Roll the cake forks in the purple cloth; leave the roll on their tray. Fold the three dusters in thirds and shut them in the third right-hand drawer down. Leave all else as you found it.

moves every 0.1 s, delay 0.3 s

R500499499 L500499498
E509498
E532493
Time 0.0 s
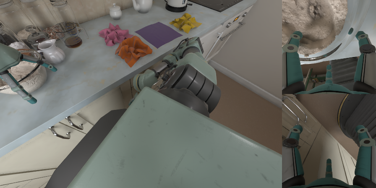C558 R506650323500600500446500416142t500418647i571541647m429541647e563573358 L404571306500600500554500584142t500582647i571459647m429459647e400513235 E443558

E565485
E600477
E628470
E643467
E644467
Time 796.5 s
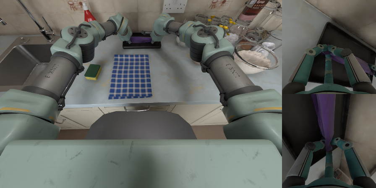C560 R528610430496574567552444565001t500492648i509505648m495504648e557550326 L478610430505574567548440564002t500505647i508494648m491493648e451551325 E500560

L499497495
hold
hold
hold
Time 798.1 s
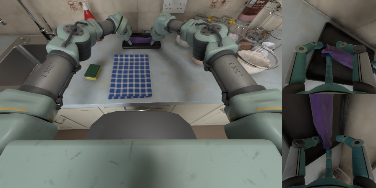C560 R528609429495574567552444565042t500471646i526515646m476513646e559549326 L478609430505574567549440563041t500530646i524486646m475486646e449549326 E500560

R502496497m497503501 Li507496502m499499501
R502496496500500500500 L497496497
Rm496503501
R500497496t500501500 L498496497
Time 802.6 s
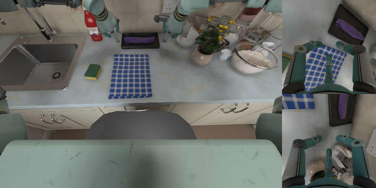C560 R540579387490587548552464577043t500471647i526515646m474515647e597513312 L465579388510587548548454574043t500530646i526486646m475485646e410513311 E500560

R500499499
hold
hold
hold
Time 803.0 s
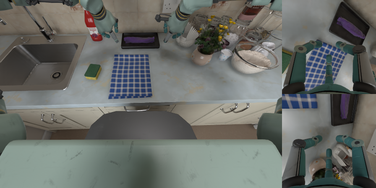C560 R541579387490588547552465577043t500471647i526515646m474515647e597513311 L465579387510588547548454575043t500530646i526486646m475485646e410512311 E500560

hold
R500499500 L500499500
R500500502 L499500501
hold
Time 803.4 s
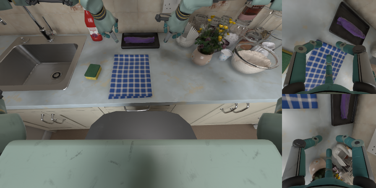C560 R541579387490588547552465577043t500471647i526515646m474515647e597513312 L465579387510588547548454575043t500530646i526486646m475485646e410512311 E500560

L500499500
hold
hold
hold
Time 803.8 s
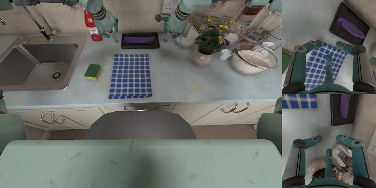C560 R541579388490588547552465577043t500471647i526515646m474515647e597513312 L465579388510588547548454575043t500530646i526486646m475485646e410513311 E500560

R502498492499497499500t500501500 L498499492498499500500t500497500i497501500m502501500
R504498484497494499500t500508498i491494497m510494497 L496499485496498500500t500492497i489506496m510506496
R508498474495489497500t500503500i497498500m503498500 L493498474493497500500t500497500i498501500m502501500
R511498466494486497500t500510497i489493496m511493496 L491497466491496499500t500490497i488507495m512507495
R513498461493484496500t500498500i502501501m498501501 L490498461490495499500t500503502i502498502m497498502
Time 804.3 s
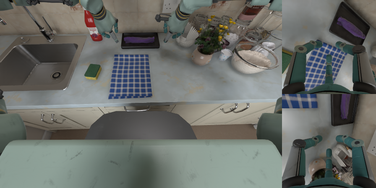C560 R541579386490589545550465579039t500473646i524514646m476514646e598513311 L465579386510589545547456576036t500526646i522487646m477487646e409512310 E500560

R513498459492484496500t500497501 L490499459489495499500t500503501i504498502
R512499460491484495500 L490499460489495499500
R512499461491484495500 L489499461489495499500e489492489
R512499461491484496500 L489498461489495499500e489493489
